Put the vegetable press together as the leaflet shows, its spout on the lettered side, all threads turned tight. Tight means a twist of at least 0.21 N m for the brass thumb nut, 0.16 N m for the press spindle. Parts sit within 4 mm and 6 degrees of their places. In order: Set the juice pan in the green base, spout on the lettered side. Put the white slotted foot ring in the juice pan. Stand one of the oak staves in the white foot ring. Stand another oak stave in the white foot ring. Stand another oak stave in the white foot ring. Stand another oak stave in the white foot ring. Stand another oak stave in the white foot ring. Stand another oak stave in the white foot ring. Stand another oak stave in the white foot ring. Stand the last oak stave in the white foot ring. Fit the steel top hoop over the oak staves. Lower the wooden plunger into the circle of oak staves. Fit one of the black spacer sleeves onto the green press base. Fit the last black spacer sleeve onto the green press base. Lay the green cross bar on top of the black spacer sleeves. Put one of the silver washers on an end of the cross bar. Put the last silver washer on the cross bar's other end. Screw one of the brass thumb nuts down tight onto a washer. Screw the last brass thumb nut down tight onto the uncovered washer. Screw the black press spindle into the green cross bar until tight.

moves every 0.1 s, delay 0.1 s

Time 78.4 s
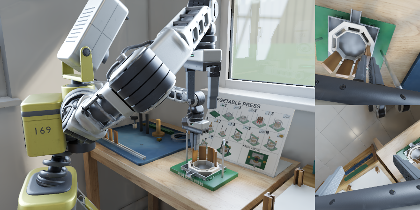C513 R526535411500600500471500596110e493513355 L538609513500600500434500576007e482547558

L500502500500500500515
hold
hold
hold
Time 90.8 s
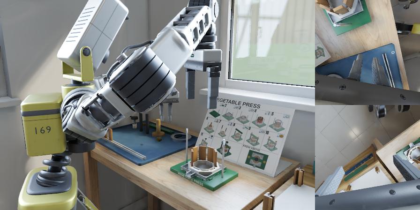C513 R526535411500600500471500596110e493513355 L506582534501600500401501485022e455535581

L464503537500492501500
L464505537500492501500
L464506536500492500500
L464507536500492501500
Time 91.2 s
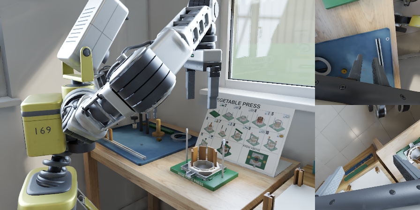C513 R526535411500600500471500596110e493513355 L490583550501600499404500473022e433538589

L464507536500492501500
L464508535501492500500
L463509535501492500500
L463510534500492501500
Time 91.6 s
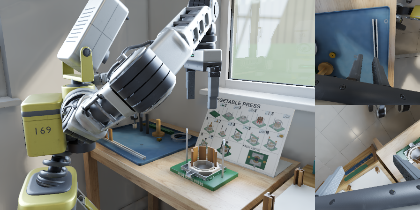C513 R526535411500600500471500596110e493513355 L473587565501600500408501461022e408544589

L464511534500493501500
L464511534500493500500e457511482
L463512534500492500500e461512480
L463513533501492501500e466509480
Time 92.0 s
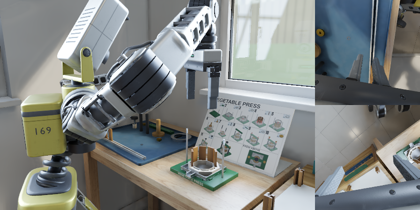C513 R526536411500600500471500596110e493514355 L456592580501600499413500451022e387549582

L464514532501492501500e470506480
L465515531500492500500e474507480
L466515530500493500500
L471516525501494500500
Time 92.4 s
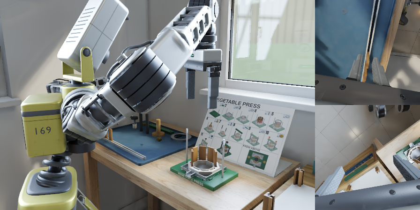C513 R526535411500600500471500596110e493513355 L440598594501600499420500440022e373552572

L478516519501496500500
L487516511500498500500
L495515505500499500500
L499510502
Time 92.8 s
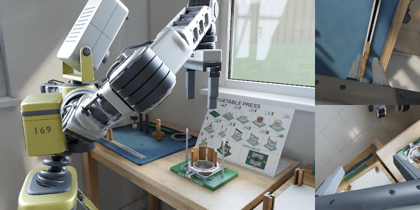C513 R526535411500600500471500596110e493513355 L431605601501600499423500436022e368553567

hold
hold
hold
L501510499500499500500e500502500
L501520498500498500500e502503501
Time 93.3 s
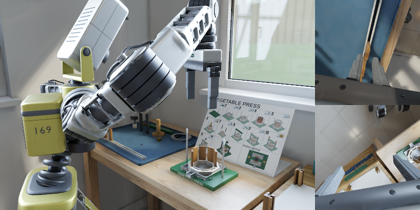C513 R526535411500600500471500596110e493513355 L431607601501600500423500436022e367552567

L501519499e500502500
L501513500e501501501
L500506500
hold
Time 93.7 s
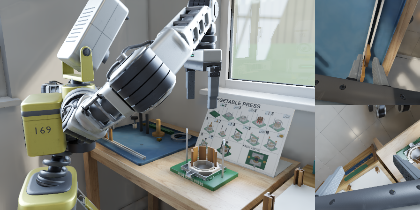C513 R526535411500600500471500596110e493513355 L432614601501600500424500435022e368553568

L500500500
hold
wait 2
L500500500500500500478
hold
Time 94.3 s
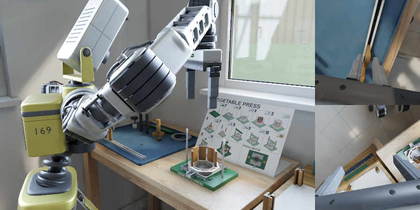C513 R526535411500600500471500596110e493513355 L432615601501600500424500435022e368553567

hold
hold
L500494500
L500483500
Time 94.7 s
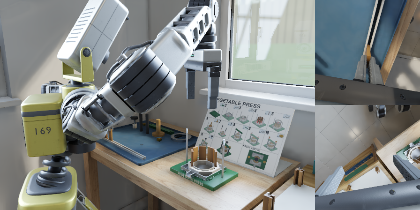C513 R526535411500600500471500596110e493513355 L432615601501600500424500435007e368553567

L503478498
L507480494
L515484487500500501500e509500508
L525486480501500501500e515500513
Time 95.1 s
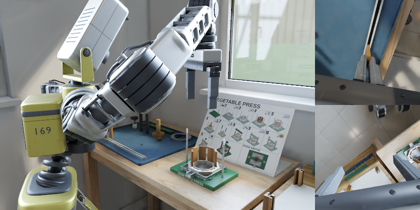C513 R526535411500600500471500596110e493513355 L433607599501600500424500435007e368552568

L532487475501500501500e520499517
L536487470501500501500
L539487467
L539488465501500501500
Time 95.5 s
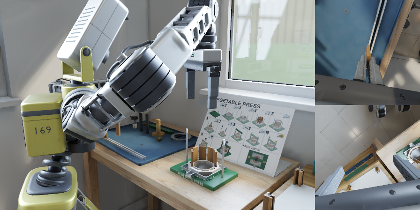C513 R526535411500600500471500596110e493513355 L447601589499600502424500435007e377552575

L538489465
L538490465
L538490465500500500500
L538490464501500501500
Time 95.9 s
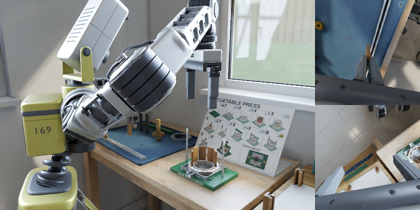C513 R526535411500600500471500596110e493513355 L464596574498600503424500435007e395547585

L538490464
L538491464501500500500e557487503
L537492463501500500500e559486497
L536491463501500501500e558486492
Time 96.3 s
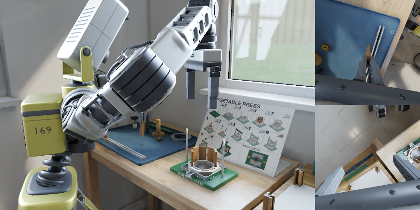C513 R526535411500600500471500596110e493513355 L482591558496600504424500435007e421542590

L536492462e557486486
L536493462501500500500
L535493461501500500500
L535493461501500500500
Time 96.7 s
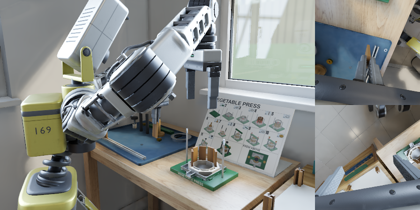C513 R526535411500600500471500596110e493513355 L498588542494600506424500435007e446536585

L535494461501500501500
L534494460
L533495459501500500500
L533496459501500500500e536493460
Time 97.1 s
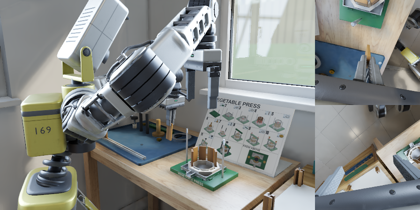C513 R526535411500600500471500596110e493513355 L514585524493599508425500434007e468533572

L533497460e532493458
L533498460501500500500
L530500463
L526503468
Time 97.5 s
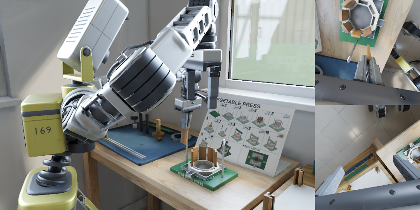C513 R526535411500600500471500596110e493513355 L529583506491599509425500434007e484530553

L519509476500501500500
L511516486
L506523495
L502530499
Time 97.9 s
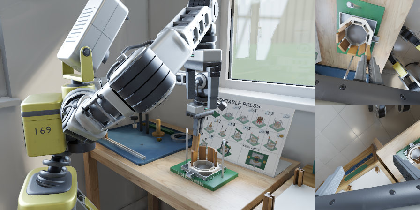C513 R526535411500600500471500596110e493513355 L538587495491599510424500435007e490533539

L500532500
L500527500
L500518501
hold
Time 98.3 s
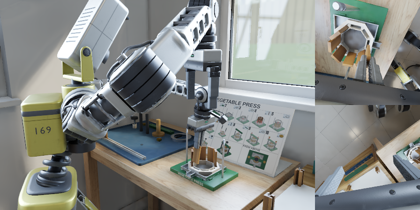C513 R526535411500600500471500596110e493513355 L538600495491599510424500435007e491540539

L500501500
hold
hold
L500504499
L501508499500499499500
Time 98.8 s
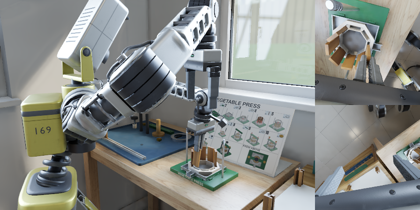C513 R526535411500600500471500596110e493513355 L538602495491599510424500435007e491541539

L501508499
L500506500
L501504499
L501503499
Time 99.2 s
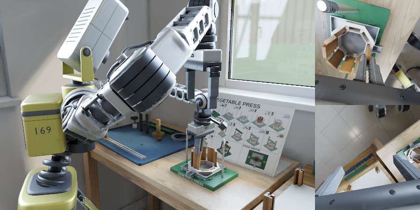C513 R526535411500600500471500596110e493513355 L538605494492599510425500434007e492542539

L500502500498500498500
L498503502496500497500
L497504504495500496500
L497504504494500495500
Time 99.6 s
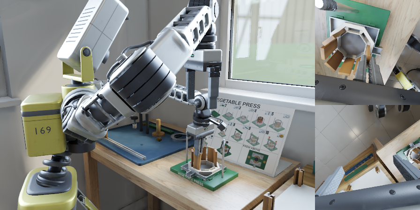C513 R526535411500600500471500596110e493513355 L538607494494600507425500434007e491543541

L498504503495500496500
L498505502497500497500
hold
L500501500499500500500
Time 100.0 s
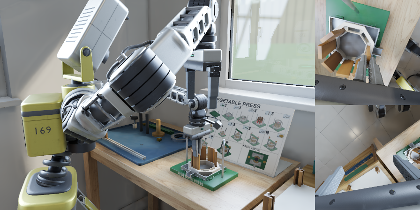C513 R526535411500600500471500596110e493513355 L537609496501600500425501434007e488544548

L500501500
hold
L500501500500500500515
hold
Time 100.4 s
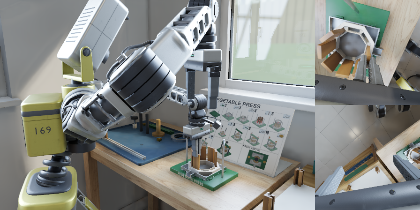C513 R526535411500600500471500596110e493513355 L537609496501600499425500434007e488544548

hold
hold
L500498500
L499487501
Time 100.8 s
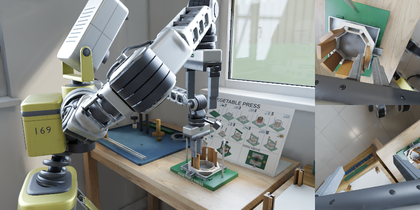C513 R526535411500600500471500596110e493513355 L537609496501600500425500434022e488545548

L497476504
L491472512
L484473522
L477477531
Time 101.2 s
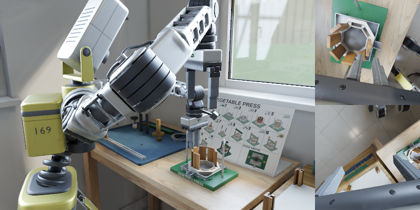C513 R526535411500600500471500596110e493513355 L534599500501600500425501434022e486540552

L471482537
L469487540
L468491541
L467494541
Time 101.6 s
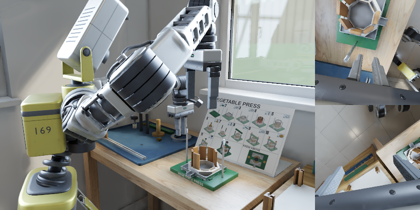C513 R526535411500600500471500596110e493513355 L521592516502600499425501434022e474536567

L466496540500501501500e459499531
L466497540e456499528
L466498540
L465500540
